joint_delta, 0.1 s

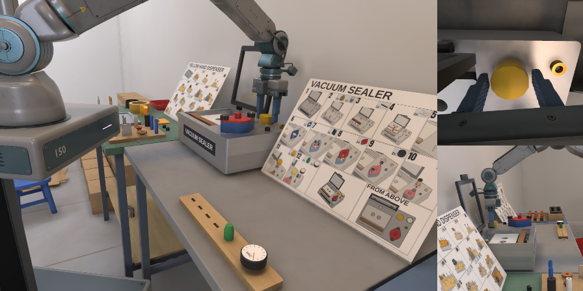R joints -20 56 19 69 -19 58 0, 613 328 133, 0 0 -100, 66 -75 0, 57. Torso joints 499. Camera 560 -583 337, -10 94 -32, 99 12 3

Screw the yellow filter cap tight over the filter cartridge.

R527508552501449509310500
